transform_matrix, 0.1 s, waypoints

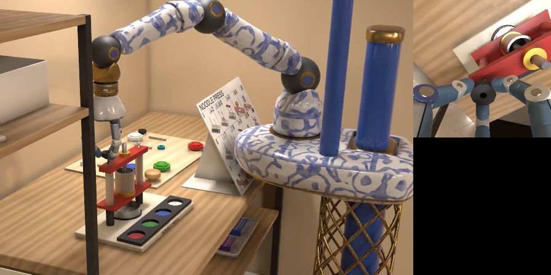R 439 461 214, 0 0 -100, -90 -44 0, 25, tips 0 -20 146, 18 10 146, -17 11 146. Base. Camera -262 1713 725, 32 -90 -31, -94 -34 3
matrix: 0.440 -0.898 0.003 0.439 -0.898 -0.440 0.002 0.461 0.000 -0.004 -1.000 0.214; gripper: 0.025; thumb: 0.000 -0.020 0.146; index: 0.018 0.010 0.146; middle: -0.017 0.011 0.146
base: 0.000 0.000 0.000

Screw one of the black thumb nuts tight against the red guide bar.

matrix: 0.440 -0.898 0.003 0.439 -0.898 -0.440 0.002 0.461 0.000 -0.004 -1.000 0.221; gripper: 0.010; thumb: 0.000 -0.008 0.141; index: 0.004 0.002 0.139; middle: -0.001 0.002 0.137
base: 0.000 -0.001 -0.001
